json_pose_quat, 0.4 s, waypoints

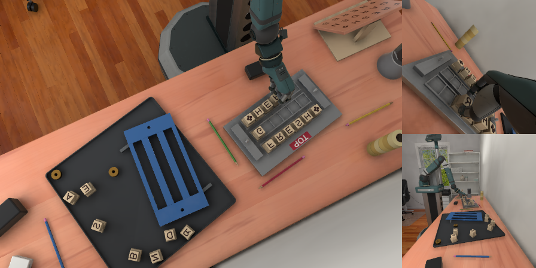R 51 525 809, 12 13 -98, -17 98 11, 11, tips 15 29 124, 15 66 125, 7 43 70. Base. Camera 431 767 1849, -10 -22 -97, -90 44 0
{"arm": {"position": [0.051, 0.525, 0.809], "rotation": [0.068, -0.081, 0.993, 0.060], "gripper": 0.011, "thumb": [0.015, 0.029, 0.124], "index": [0.015, 0.066, 0.125], "middle": [0.007, 0.043, 0.070]}, "base": [0.000, 0.000, 0.000]}

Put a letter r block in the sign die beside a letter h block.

{"arm": {"position": [0.049, 0.528, 0.803], "rotation": [0.067, -0.088, 0.993, 0.026], "gripper": 0.000, "thumb": [0.016, 0.033, 0.124], "index": [0.016, 0.063, 0.125]}}
